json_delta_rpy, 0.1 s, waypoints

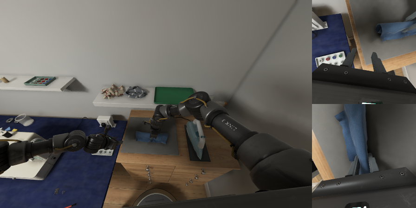R 530 -8 891, 3 21 -98, 99 -15 0, 25. L 482 225 957, 45 -30 -84, -56 -83 0, 47. Base. Head -5 45. Camera 131 -7 1645, 70 -6 -71, -9 -100 0

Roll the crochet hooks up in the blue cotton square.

{"right": {"position": {"x": 0.1, "y": 0.1, "z": -1.4}, "rotation": {"roll": 0.0, "pitch": 0.0, "yaw": -0.1}, "grip": 0.20}, "left": {"position": {"x": 0.1, "y": 0.0, "z": 0.0}}, "head": {"pan": 0.5, "tilt": 0.0}}
